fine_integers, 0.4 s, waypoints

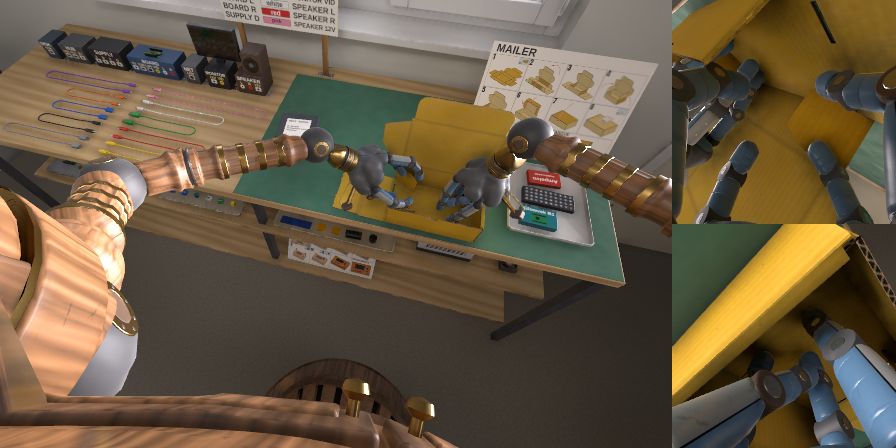R 675 -170 793, 0 22 -98, -1 98 22, 0, tips 0 28 160, 31 5 190, -1 36 190, -32 3 189. L 684 -16 829, 24 -79 -57, -17 54 -82, 79, tips 0 49 179, 49 -3 179, 0 -49 179, -48 -1 178. Base. Camera 100 18 1542, 50 14 -86, 26 -97 0
67492,-16991,79270,-187,31213,3468,0,0,2809,16024,3118,520,18975,-114,3633,19035,-3178,348,18921,68440,-1630,82947,-3957,26398,-13896,7894,0,4921,17933,4883,-254,17907,11,-4934,17912,-4796,-90,17846,0,0,0

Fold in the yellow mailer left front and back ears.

67429,-16910,78179,-159,31249,3416,0,0,2508,16144,2806,320,18879,-114,3382,18935,-3480,146,19021,68917,-2084,82778,-4234,26222,-13918,7908,0,4927,17931,5195,9,17919,9,-4927,17920,-5078,-88,17948,-2,5,5
